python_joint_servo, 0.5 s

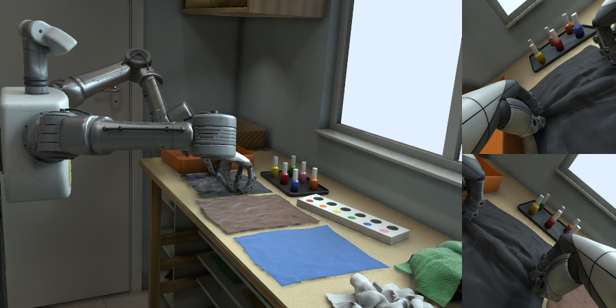R joints 84 58 -88 126 48 -73 94, 624 -118 15, 0 0 -100, 100 4 0, 9, tips 18 44 133, 25 52 135, 6 86 134, -12 65 131. L joints 102 50 -107 125 52 -66 112, 615 67 16, -1 -1 -100, -100 -4 1, 1, tips 20 -57 131, 25 -72 135, 7 -75 135, -11 -72 132. Torso joints 530. Base. Camera -11 -1473 517, 40 88 -25, 91 -40 5
right.servo_j([1.464, 1.009, -1.527, 2.192, 0.843, -1.271, 1.633])
right.gripper.move(0.009)
right.move_thumb(0.018, 0.044, 0.133)
right.move_index(0.025, 0.052, 0.135)
right.move_middle(0.006, 0.086, 0.134)
right.move_ring(-0.012, 0.065, 0.131)
left.servo_j([1.787, 0.867, -1.869, 2.175, 0.909, -1.160, 1.963])
left.gripper.move(0.001)
left.move_thumb(0.020, -0.057, 0.131)
left.move_index(0.025, -0.072, 0.135)
left.move_middle(0.007, -0.075, 0.135)
left.move_ring(-0.011, -0.072, 0.132)
torso.move(0.530)
base.move(0.000, 0.000, 0.000)

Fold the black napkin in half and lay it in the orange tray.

right.servo_j([1.461, 1.005, -1.529, 2.186, 0.846, -1.268, 1.629])
right.gripper.move(0.001)
right.move_thumb(0.018, 0.053, 0.129)
right.move_index(0.023, 0.044, 0.132)
right.move_middle(0.006, 0.085, 0.135)
right.move_ring(-0.012, 0.066, 0.131)
left.servo_j([1.783, 0.865, -1.870, 2.172, 0.910, -1.157, 1.961])
left.gripper.move(0.000)
left.move_thumb(0.020, -0.063, 0.130)
left.move_index(0.024, -0.067, 0.134)
left.move_middle(0.007, -0.072, 0.134)
left.move_ring(-0.011, -0.071, 0.132)
